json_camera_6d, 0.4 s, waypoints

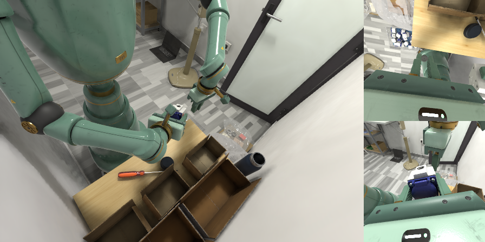R -17 -24 604, 33 -43 84, 93 30 -21, 51. L 59 -54 697, -21 53 82, -76 44 -48, 16. Base. Camera 1461, 20 -54 -82
{"right": {"position": [-0.017, -0.024, 0.604], "rotation": [0.162, -0.851, -0.500, 0.931, 0.301, -0.209], "gripper": 0.051}, "left": {"position": [0.059, -0.054, 0.697], "rotation": [0.615, 0.724, -0.314, -0.761, 0.439, -0.478], "gripper": 0.016}, "base": [0.000, 0.000, 0.000]}

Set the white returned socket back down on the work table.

{"right": {"position": [-0.068, 0.015, 0.615], "rotation": [-0.154, -0.984, -0.088, 0.966, -0.168, 0.194], "gripper": 0.041}, "left": {"position": [0.049, -0.008, 0.789], "rotation": [0.618, 0.718, -0.321, -0.760, 0.441, -0.477], "gripper": 0.000}, "base": [0.000, 0.000, 0.000]}
